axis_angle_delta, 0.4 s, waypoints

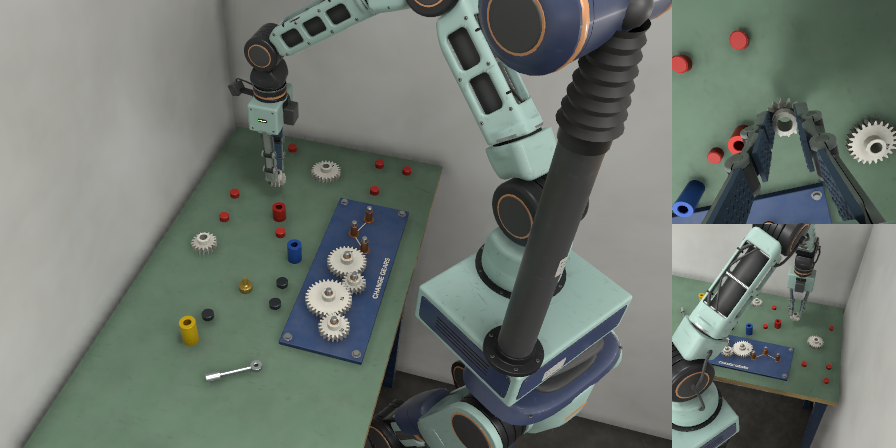R 555 154 76, 0 0 -100, 61 -79 0, 23. Camera -399 715 992, 57 -43 -70, -59 -81 2

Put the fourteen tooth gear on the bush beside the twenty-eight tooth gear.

position: -8.4 -1.6 2.9; rotation: -0.03 0.13 0.99 2.0; gripper: 0.0
